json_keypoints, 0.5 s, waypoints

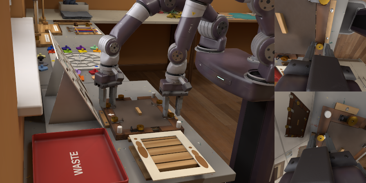R 550 -50 44, 1 0 -100, -91 -41 -1, 34. L 336 70 45, -1 0 -100, -99 11 1, 37. Base. Camera 804 1054 549, -30 -88 -37, -95 29 6
{"right": {"points": [549.5, -50.5, 164.3, 575.0, -39.4, 44.5, 525.4, -61.6, 44.2]}, "left": {"points": [336.7, 69.3, 164.5, 307.4, 72.8, 44.8, 363.9, 66.7, 44.3]}, "base": [0.0, 0.0, 0.000]}

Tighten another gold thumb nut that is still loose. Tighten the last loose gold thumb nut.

{"right": {"points": [545.6, -56.4, 180.7, 574.4, -43.4, 60.9, 518.4, -69.3, 60.5]}, "left": {"points": [337.1, 77.1, 179.1, 305.9, 80.2, 59.2, 367.4, 73.5, 59.0]}, "base": [-0.1, 0.0, 0.000]}
